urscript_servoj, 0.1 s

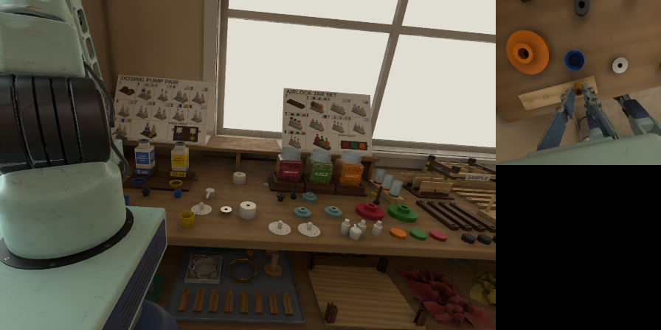R joints -34 31 -12 129 16 22 9, 363 145 917, -1 -1 -100, 1 -100 1, 20. Torso joints 443. Base. Camera -255 -218 1289, 94 -4 -35, -2 -100 8
servoj([-0.6011, 0.5335, -0.2108, 2.2565, 0.2768, 0.3821, 0.1547])
rq_move(217)
set_torso([0.443])
set_base([0.000, 0.000, 0.0000])

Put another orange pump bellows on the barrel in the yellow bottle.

servoj([-0.6267, 0.4611, -0.2522, 2.2452, 0.2397, 0.4660, 0.1783])
rq_move(255)
